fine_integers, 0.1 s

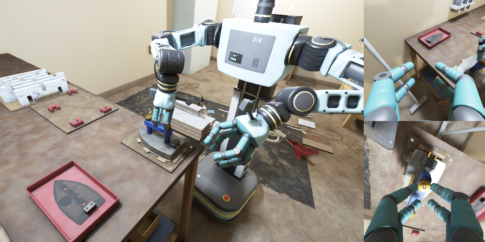R 539 -44 124, 7 -10 -99, 82 58 0, 21, tips 18 -19 131, 19 19 131, -19 14 130, -19 -15 130. L 563 200 179, 72 -39 -57, -48 -88 0, 39, tips 19 28 131, 19 -28 131, -19 -28 131, -19 28 131. Base. Camera 866 359 491, -60 -57 -57, -71 70 5
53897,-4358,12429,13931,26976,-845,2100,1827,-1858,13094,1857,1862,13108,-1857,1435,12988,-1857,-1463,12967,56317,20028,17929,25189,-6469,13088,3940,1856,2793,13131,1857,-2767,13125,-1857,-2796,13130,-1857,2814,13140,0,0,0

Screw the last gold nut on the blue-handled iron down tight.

53123,-4617,12466,19629,23343,-1203,278,1827,1842,10594,1857,-3138,8708,-1857,-3065,8888,-1857,3037,8967,56321,20035,17923,25195,-6472,13083,3927,1856,2788,13135,1857,-2759,13131,-1857,-2787,13136,-1857,2805,13146,4,-13,0
